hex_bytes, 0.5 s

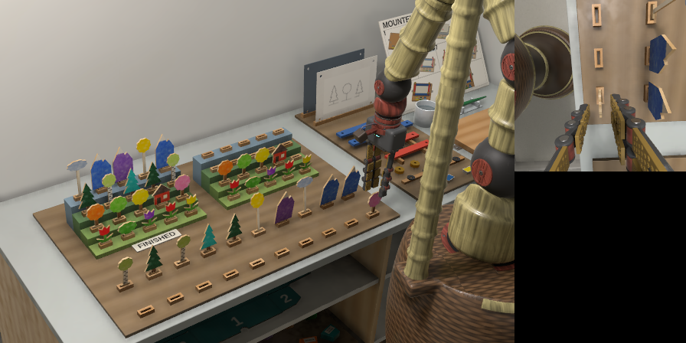R 339 1052 1571, 0 100 0, -58 0 82, 30. Base. Camera 1155, 2 55 84, 100 -4 0

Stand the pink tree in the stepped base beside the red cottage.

7F48008BC800800800C5A800800800
